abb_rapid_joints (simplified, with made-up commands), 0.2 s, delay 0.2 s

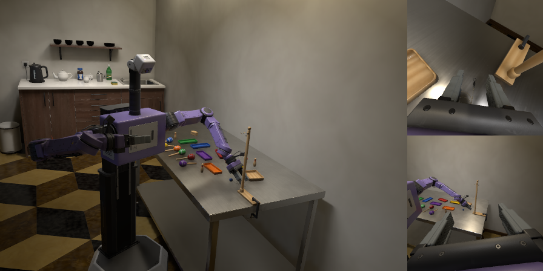R joints 106 86 93 98 148 84 -108, 466 -286 1243, 16 98 -7, 96 -14 26, 94. L joints 134 85 21 116 24 40 57, 543 417 857, 73 6 -68, 8 -100 0, 48. Torso joints 718. Base. Camera 1425 -1046 1669, -61 73 -31, 75 66 7
T_ROB_R: MoveAbsJ [106.4,85.8,92.6,98.0,148.4,83.7,-108.0], v10, fine, tool0;
T_ROB_R: g_MoveTo 94.0;
T_ROB_L: MoveAbsJ [133.9,85.5,21.4,116.2,23.5,40.4,56.9], v10, fine, tool0;
T_ROB_L: g_MoveTo 47.9;
Set_torso [718.3];
Set_base [0.0,0.0,0.0];

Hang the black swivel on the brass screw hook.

T_ROB_L: MoveAbsJ [131.2,83.0,21.9,115.5,20.7,39.5,62.5], v60, fine, tool0;
T_ROB_L: g_MoveTo 19.9;
